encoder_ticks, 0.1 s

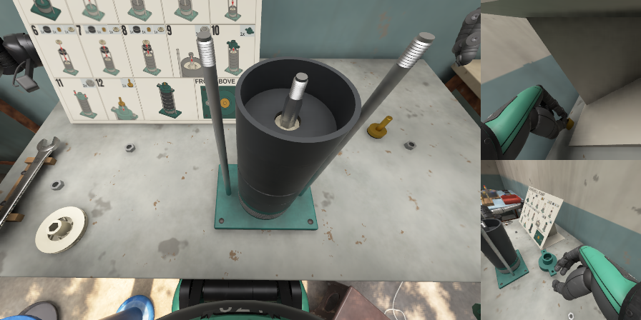R joints 37 67 18 111 117 -98 12, 403 -292 196, -30 45 -84, 82 57 0, 16, tips 16 31 124, 24 62 126, 6 63 125, -10 40 66, -21 39 60. L joints 68 47 -34 47 134 -70 -95, 690 340 27, 47 -52 -71, -28 68 -68, 0, tips 14 -38 122, 18 -49 125, 7 -44 68, -10 -41 61, -22 -40 55. Torso joints 147. Base. Head 0 45. Camera 187 0 326, 50 0 -86, 0 -100 0
2464,2812,2249,3311,3377,930,2184,16,16,31,124,24,62,126,6,63,125,-10,40,66,-21,39,60,2821,2583,1663,2584,3570,1255,965,0,14,-38,122,18,-49,125,7,-44,68,-10,-41,61,-22,-40,55,147,0,0,2048,2049,2560

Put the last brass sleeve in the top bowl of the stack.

2465,2813,2247,3311,3377,931,2184,16,15,32,124,24,63,125,6,63,125,-10,40,66,-21,39,60,2806,2597,1675,2591,3572,1267,966,1,14,-39,122,18,-52,125,7,-44,68,-11,-42,60,-21,-40,56,147,0,0,2048,2048,2559
